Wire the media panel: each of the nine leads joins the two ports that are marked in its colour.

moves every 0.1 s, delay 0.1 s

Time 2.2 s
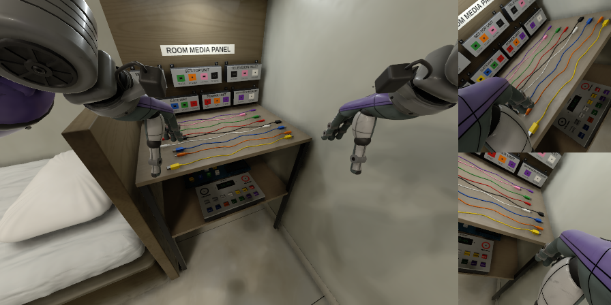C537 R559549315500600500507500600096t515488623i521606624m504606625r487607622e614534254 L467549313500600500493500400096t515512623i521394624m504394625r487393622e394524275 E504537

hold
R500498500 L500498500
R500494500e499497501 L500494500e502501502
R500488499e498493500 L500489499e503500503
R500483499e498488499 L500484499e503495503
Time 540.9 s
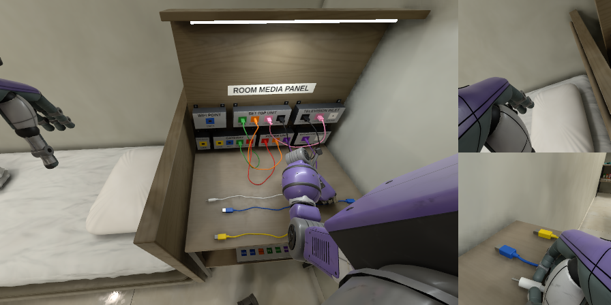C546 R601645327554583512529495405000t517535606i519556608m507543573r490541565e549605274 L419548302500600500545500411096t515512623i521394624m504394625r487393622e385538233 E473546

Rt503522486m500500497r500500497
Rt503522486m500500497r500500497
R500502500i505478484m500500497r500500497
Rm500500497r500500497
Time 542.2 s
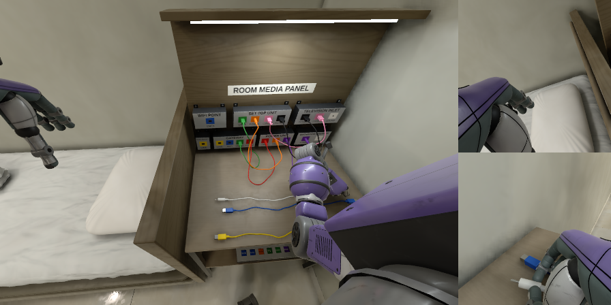C546 R613639331553581525542500409000t517536606i518556609m507545562r490543555e554605271 L419548302500600500545500411096t515512623i521394624m504394625r487393622e385538232 E473546

R500502480507483499500t502514492i503486490e505512447
R489498486507483499500t502512494i503488492e499509453
R487493501506483499500t501510495i502489493
R491492516506483500500m500500501
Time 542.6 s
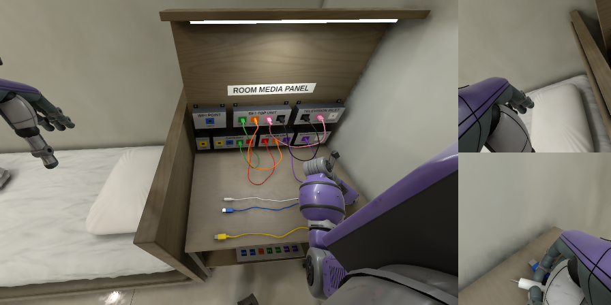C546 R613640327547578541560507420000t517536606i518556609m507545562r490543555e556608256 L419548302500600500545500411096t515512623i521394624m504394625r487393622e385538233 E473546

R497494523505482501500e517498489
R501494526505481501500e528495491
R502495525504481501500t502512493i503488492e528494493
R502495526504481502500t502514492i503486491e523494496
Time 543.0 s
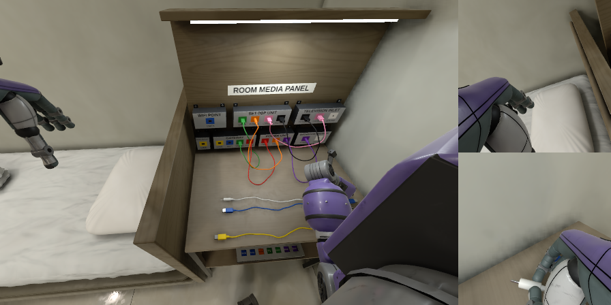C546 R611636337532574559580513441000t517535606i518556609m507545563r490543556e564607250 L419548302500600500545500411096t515512623i521394624m504394625r487393622e385538233 E473546

R503495527503480503500t503516490i504484489
R504495528502480505500t503518489i504482487
R504495528501481505500t504521487i505480485
R504494529500482506500t503522485i505478483
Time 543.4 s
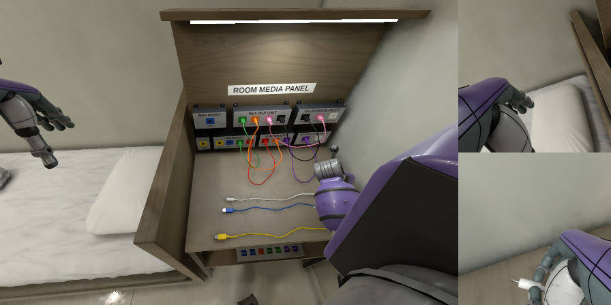C546 R611635347513573567591518462000t517535606i518556609m507545563r490543556e571605250 L419548302500600500545500411096t515512623i521394624m504394625r487393622e385538233 E473546

R505494531499482507500
R506494535499482508500e527483523
R506494538498483508500
R506494542497483509500
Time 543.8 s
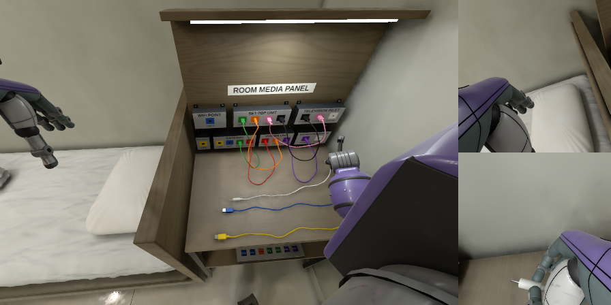C546 R612633360489573567595527486000t517536606i519556609m507545563r490543556e580600257 L419548302500600500545500411096t515512623i521394624m504394625r487393622e385538233 E473546

R505494545496484509500
R505494543497487509500
R505495538497490507500
R503497528498494504500
